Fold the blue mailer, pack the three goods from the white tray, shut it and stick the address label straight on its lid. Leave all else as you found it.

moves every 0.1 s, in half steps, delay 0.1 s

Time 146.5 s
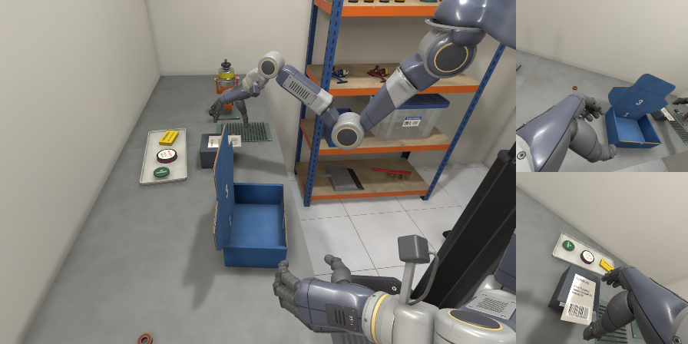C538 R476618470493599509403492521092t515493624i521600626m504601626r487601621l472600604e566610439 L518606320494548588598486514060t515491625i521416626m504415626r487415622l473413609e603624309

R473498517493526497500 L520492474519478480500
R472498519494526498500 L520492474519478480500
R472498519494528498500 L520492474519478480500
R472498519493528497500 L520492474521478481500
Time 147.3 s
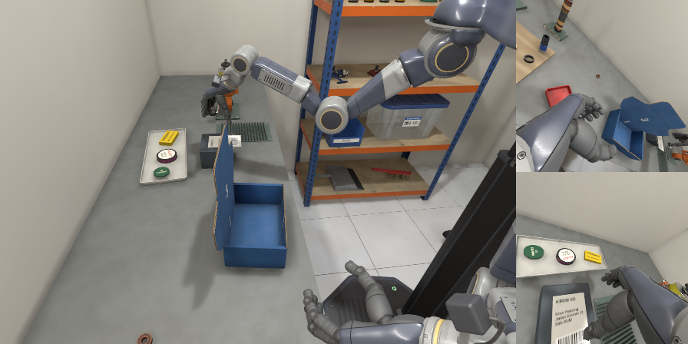C538 R464618477500600500417500556092t515493624i521600626m504601626r487601621l472600604e554598440 L525603309475526593580452535060t515491625i521416626m504415626r487415622l473413609e604624313

hold
hold
hold
R504498502 L503498499
hold
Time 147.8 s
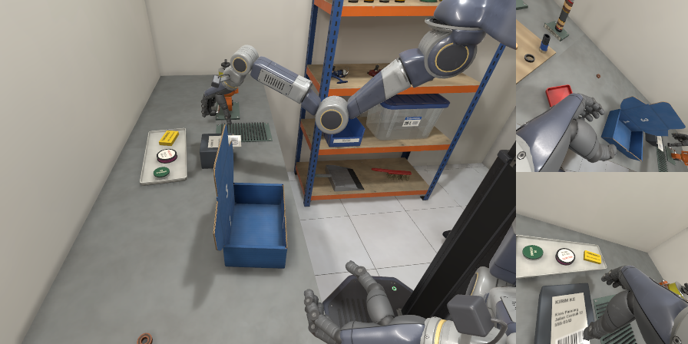C538 R464618477500600500417500556092t515493624i521600626m504601626r487601621l472600604e554598440 L525603309475525593581452534060t515491625i521416626m504415626r487415622l473413609e604624313

R504498500
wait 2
R502498501
Ri501501500r500499500
Rt500498500i501503500m501502500r500483500l501494503
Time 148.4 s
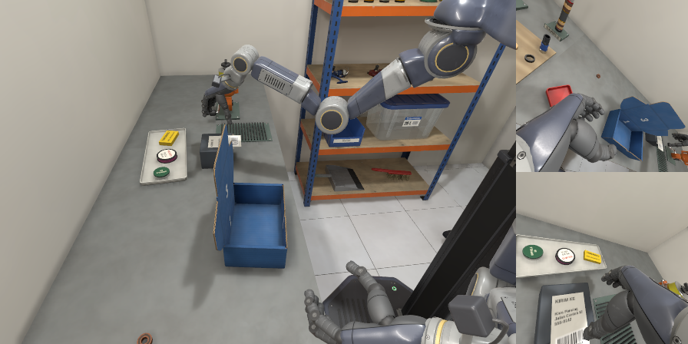C538 R464618477500600500417500556092t515493624i521600626m504601626r487601621l472600604e554598440 L525602309475526593581452534060t515491625i521416626m504415626r487415622l473413609e604624313

Rt500496499i502504499m502504500r501455487l503469505
Rt500496499i502504499m502505500r502446462l507444487
Rt500497499r502462449l506448458
Rr501485465l500475455
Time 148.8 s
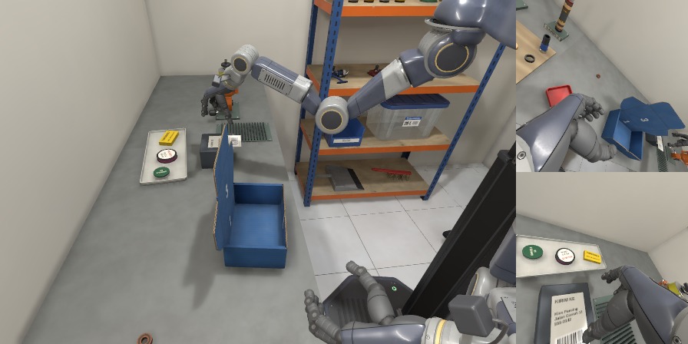C538 R464618477500600500417500556096t515489623i523605625m506605626r489546594l478551600e554598440 L525602309475526593581452534060t515491625i521416626m504415626r487415622l473413609e604624313

Rl502497472
Rr501500498l501502490
Rr501501495l501500496
Rr500501496 Li500499500
